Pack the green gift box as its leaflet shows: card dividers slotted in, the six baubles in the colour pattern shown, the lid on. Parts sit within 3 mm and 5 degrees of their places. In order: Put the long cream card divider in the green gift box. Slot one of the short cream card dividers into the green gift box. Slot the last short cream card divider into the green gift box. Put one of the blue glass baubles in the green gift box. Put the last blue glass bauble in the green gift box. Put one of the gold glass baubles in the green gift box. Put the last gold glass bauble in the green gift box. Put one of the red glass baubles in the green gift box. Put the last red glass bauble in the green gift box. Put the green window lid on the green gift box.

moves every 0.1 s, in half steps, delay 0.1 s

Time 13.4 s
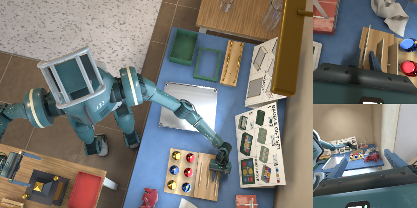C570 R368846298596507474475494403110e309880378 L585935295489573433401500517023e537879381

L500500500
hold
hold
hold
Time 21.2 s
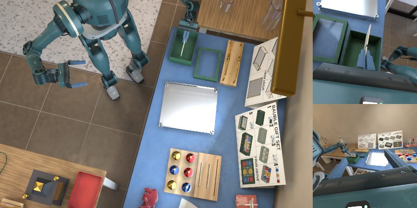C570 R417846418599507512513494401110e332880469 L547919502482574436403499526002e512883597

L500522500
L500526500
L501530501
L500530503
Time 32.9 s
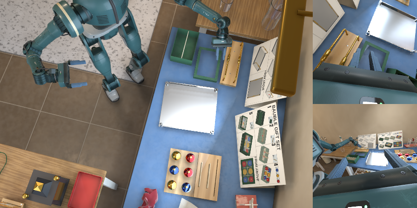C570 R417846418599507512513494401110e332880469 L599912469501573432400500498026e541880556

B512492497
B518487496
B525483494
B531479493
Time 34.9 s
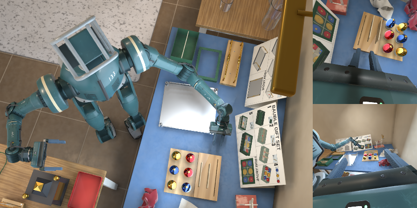C570 R397846311600507497497494400110e320880373 L584912334491573433401500513026e541880425

B534476492
B529480493
B523485494
B517489496
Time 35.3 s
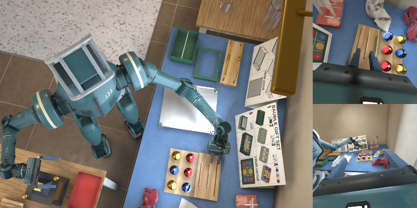C570 R392846294600507495495494400110e317880359 L580912313489573433401500515026e539880407

B511493497
hold
hold
hold
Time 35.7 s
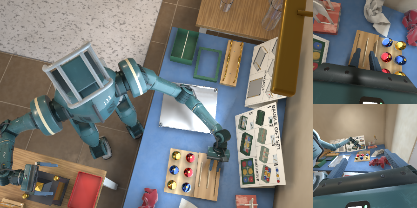C570 R391847290600507494494494400110e317880357 L579912307489573433401500516026e538880403

hold
hold
hold
hold
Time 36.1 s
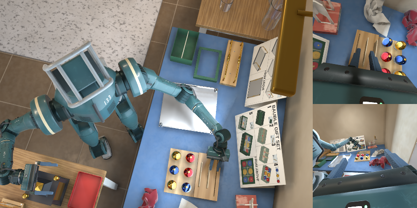C570 R391846290600507494494494400110e317880357 L579912307489573433401500516026e538880403

L493526498
L486550496
L485558498501502499500
L489548499
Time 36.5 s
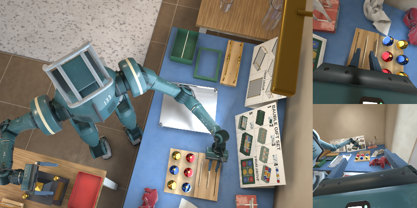C570 R391846290600507494494494400110e317880357 L577919307489573433401500516026e536882403

L492530500
hold
hold
hold
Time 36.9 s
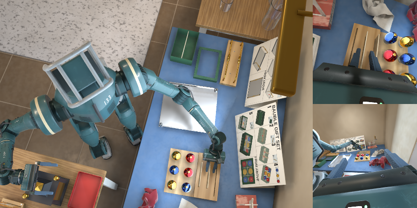C570 R391846290600507494494494400110e317880357 L576924307489574433401500517026e535884403

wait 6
L501500501
hold
hold
hold
L500514500
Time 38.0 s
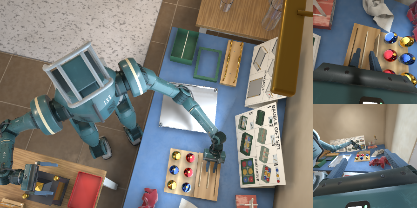C570 R391846290600507494494494400110e317880357 L576924307489574433401500517026e535883403

L500530500
L500536500501500501500
L500534500
L500530500
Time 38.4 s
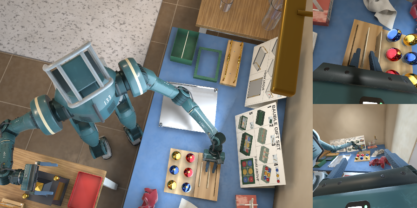C570 R391846290600507494494494400110e317880357 L576931307488574434401499517026e534884401

L500526500
L500516500
hold
hold
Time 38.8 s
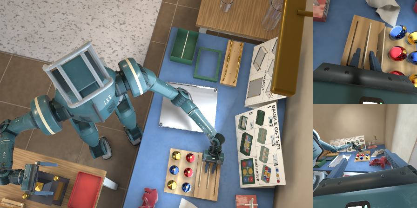C570 R391846290600507494494494400110e317880357 L576935307488574434401499517026e533885400

L500500500500500500474
hold
hold
hold
hold
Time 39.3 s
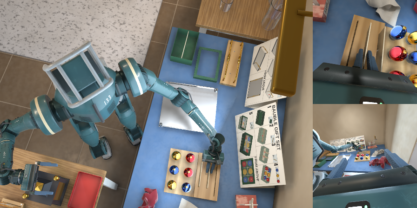C570 R391846290600507494494494400110e317880357 L576935307488574434401499517004e533885400

hold
L500498500
L500488500
L501478501
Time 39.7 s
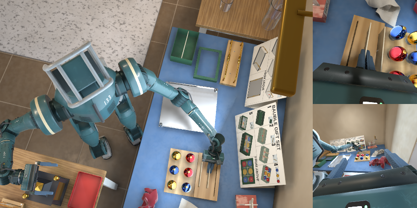C570 R391846290600507494494494400110e317880357 L576934307488574434401499517002e534885400

L501466501e502498509
L500456500
L500432500
L503414506500498500500
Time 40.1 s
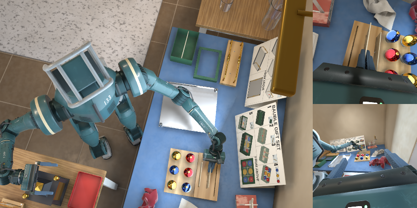C570 R391846290600507494494494400110e317880357 L576923307488574434401500517002e536883403

L508418533500494500500
L512436564500488500500e508488568
L518464589499484501500e495494588
L522488602499480501500e487496596
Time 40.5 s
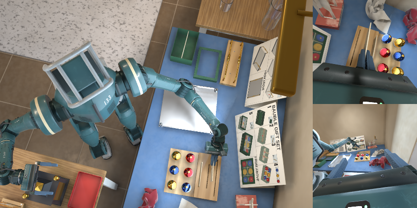C570 R391846290600507494494494400110e317879357 L579909319494574433400500508002e538880417

L521500607500478500500e478496598
L517502609500478500500e471496593
L516502610500480500500e462498586
L516502610500480500500e454500577
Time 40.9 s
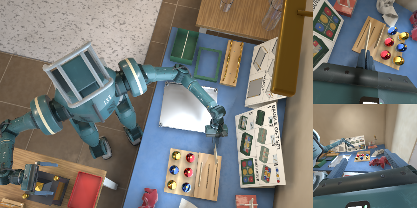C570 R391846290600507494494494400110e317880357 L583909343505573432400500492002e531880437

L513502610501478501500e447502569
L510502610501476501500e441506564
L507502612500476500500
L504502612500478500500
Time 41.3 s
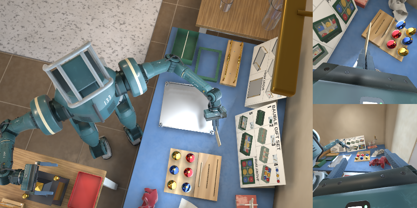C570 R391846290600507494494494400110e317880357 L585909366516573434403500476002e519880451

L501502612500478500500
L498502612500476500500
L494502613500476500500
L490502611500476500500
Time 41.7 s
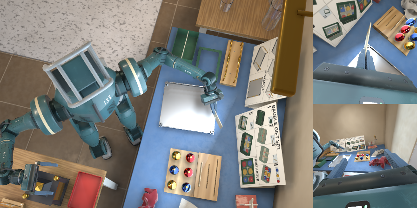C570 R391846290600507494494494400110e317880357 L584909391527573438409500460002e504880461

L487502611500476500500
L486502610500476500500e430500520
L482502608501476501500e430498515
L476500608501474501500
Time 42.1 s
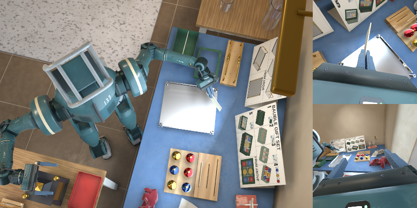C570 R391846290600507494494494400110e317880357 L581909415538573444417500444002e488880466

L473500608500474500500
L469500606500476500500
L468500605500476500500e435494502
L465500604500476500500e440514484
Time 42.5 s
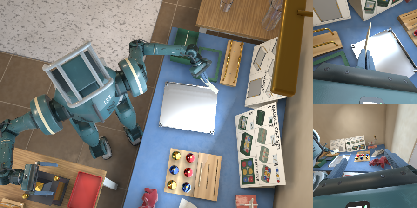C570 R391846290600507494494494400110e317880357 L575909438548573452429499429002e473878468

L461500603500476500500e444514480
L457500601500476500500e444500489
L452500600500476500500
L450500599500476500500e449490492
